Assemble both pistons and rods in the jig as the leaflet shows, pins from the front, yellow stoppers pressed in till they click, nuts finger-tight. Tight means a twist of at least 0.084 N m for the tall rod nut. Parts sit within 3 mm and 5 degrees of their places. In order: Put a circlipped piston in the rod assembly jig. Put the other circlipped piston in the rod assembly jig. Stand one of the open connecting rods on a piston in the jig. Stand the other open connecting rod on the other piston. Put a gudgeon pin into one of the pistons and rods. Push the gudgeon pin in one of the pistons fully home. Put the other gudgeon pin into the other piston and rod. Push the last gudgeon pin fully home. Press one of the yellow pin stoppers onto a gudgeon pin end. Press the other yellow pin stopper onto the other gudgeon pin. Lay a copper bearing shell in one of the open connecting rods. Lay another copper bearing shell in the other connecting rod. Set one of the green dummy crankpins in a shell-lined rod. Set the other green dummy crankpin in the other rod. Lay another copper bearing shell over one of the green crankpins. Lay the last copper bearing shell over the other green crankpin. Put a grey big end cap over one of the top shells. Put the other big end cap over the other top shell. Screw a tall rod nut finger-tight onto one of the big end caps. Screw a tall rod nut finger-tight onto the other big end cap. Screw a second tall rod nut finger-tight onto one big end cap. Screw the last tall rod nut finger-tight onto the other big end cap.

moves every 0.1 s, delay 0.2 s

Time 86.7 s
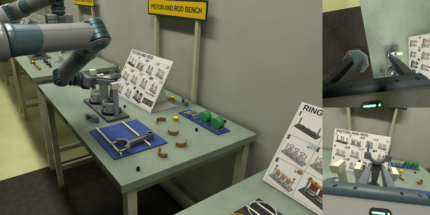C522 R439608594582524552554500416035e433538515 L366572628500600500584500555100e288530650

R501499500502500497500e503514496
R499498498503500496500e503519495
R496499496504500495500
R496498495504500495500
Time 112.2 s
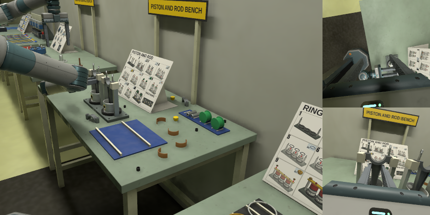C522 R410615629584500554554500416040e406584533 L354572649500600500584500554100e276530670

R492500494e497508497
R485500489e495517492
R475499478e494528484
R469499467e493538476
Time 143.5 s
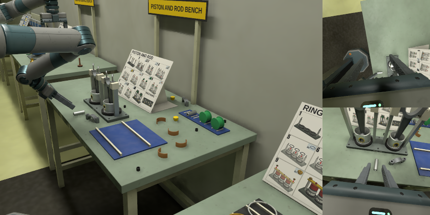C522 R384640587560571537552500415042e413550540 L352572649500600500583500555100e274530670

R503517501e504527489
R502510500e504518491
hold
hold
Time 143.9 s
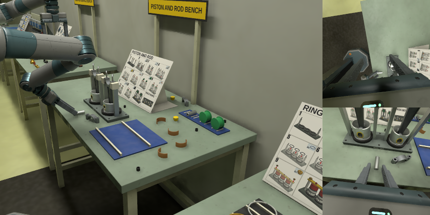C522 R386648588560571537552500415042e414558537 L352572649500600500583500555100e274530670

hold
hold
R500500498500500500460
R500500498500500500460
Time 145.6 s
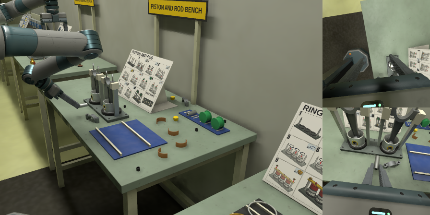C522 R396635579560571538553501415019e426547528 L352572649500600500583500555100e274530670

R539509492
R531511501
R522511505
R514507504
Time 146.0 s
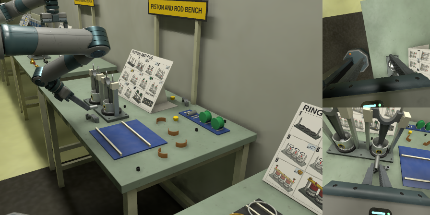C522 R409637575560571538554500416019e433544518 L352572649500600500583500555100e274530670

hold
hold
hold
hold
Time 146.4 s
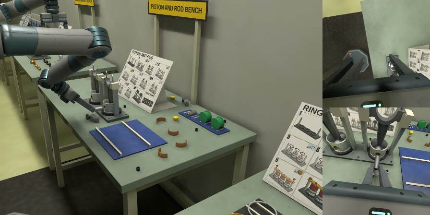C522 R412639577560571538554500416019e434545517 L352572649500600500583500555100e274530670

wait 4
R500499499
R501499500
R503499501500500501500
R504499502
R505499502
R505499502
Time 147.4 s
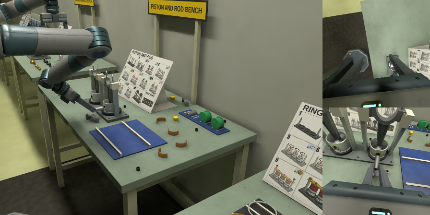C522 R413639577560571538554500416019e434544516 L352572649500600500583500555100e274530670

R505499502
R505499503
R506499503
R506499503
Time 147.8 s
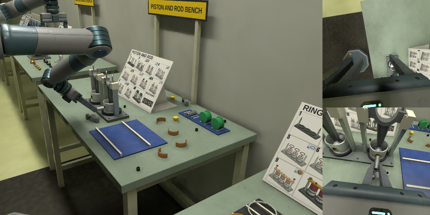C522 R414639578559571538554500416019e434544515 L352572649500600500583500555100e274530670

R506499502
R507499502
R506499502
R506499502
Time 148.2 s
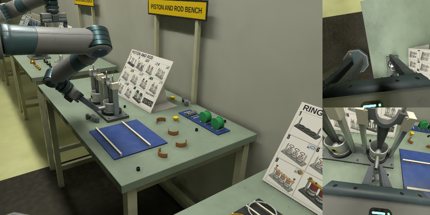C522 R416639580559571538554500416019e435543515 L352572649500600500583500555100e274530670

R506499502500500500500
R506499503
R506499503
R506499503
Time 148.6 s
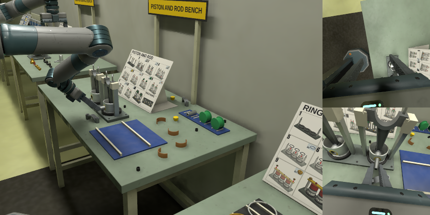C522 R418639581559571538554500416019e435543514 L352572649500600500583500555100e274530670

R507499503e500494501
R507499503e500494501
R506499503e500495501
R506499502e501497499
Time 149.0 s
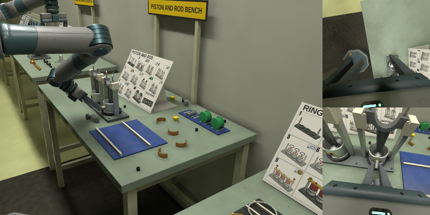C522 R420639582559571538554500416019e435541514 L352572649500600500583500555100e274530670

R505499502e501501498
Re501501498
hold
hold
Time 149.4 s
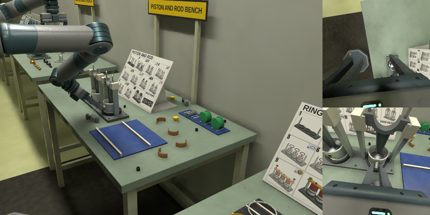C522 R422639583559571538554500416019e435541514 L352572649500600500583500555100e274530670

hold
hold
R499499498500500500515
R499499498500500500508
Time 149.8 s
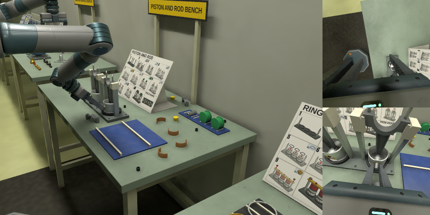C522 R422639584559571538554500416019e436541514 L352572649500600500583500555100e274530670

hold
hold
R497499497
R492499494
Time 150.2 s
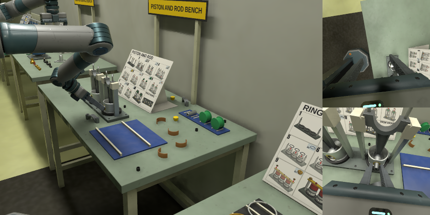C522 R422639583559571538554500416027e435541514 L352572649500600500583500555100e274530670

R486499491
R483499489
R486500488
R493503487
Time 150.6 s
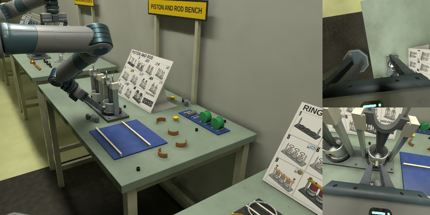C522 R419639582559571538554500416027e435542515 L352572649500600500583500555100e274530670

R501505486
R506507486e507509486
R507505487e507509485
hold
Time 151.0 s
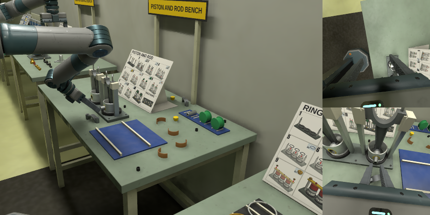C522 R418640578559571538554500416027e436543513 L352572649500600500583500555100e274530670

hold
R500500498
hold
hold
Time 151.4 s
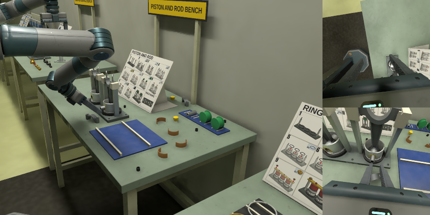C522 R419641576559571538554500416027e437545510 L352572649500600500583500555100e274530670

hold
R501499499
R503499500
R505499502
R506499503
